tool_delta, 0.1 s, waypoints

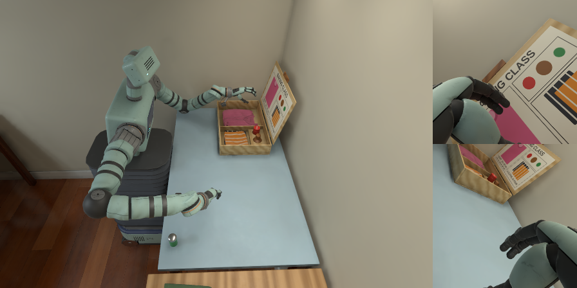R -7 899 577, 9 98 17, 68 -18 71, 52, tips 13 7 105, 18 72 105, 3 72 105. L 213 802 1206, 81 59 -2, -59 81 1, 52, tips 12 -7 104, 18 -72 105, 4 -72 105. Base. Camera 1042, 1 70 72, 100 -2 0

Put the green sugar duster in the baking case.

R499460499500494519503t500498500i500502500m500501500 L500500500500500500500t500500500i500500500m500501500 B500500500
